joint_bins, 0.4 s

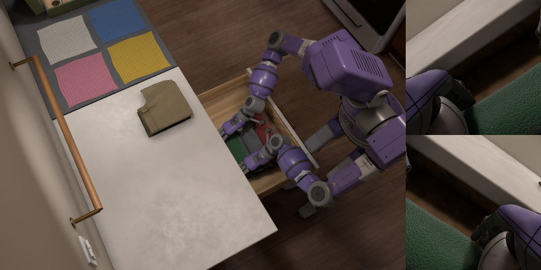R joints 21 58 -39 111 0 -40 67, 400 -272 707, 9 4 -100, 100 0 9, 74, tips 15 2 125, 21 91 126, 3 91 125, -13 92 121. L joints 69 5 -101 90 0 -83 102, 399 -107 708, 9 -4 -100, -100 0 -9, 74, tips 15 -3 125, 21 -91 125, 4 -91 125, -13 -92 121. Torso joints 435. Base. Camera 881 395 2415, -20 -39 -90, -89 46 0

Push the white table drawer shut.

122 127 133 130 118 130 133 196 128 128 128 128 128 128 128 128 128 128 128 128 127 128 125 129 120 125 131 195 128 128 128 128 128 128 128 128 128 128 128 128 128 128 128 128
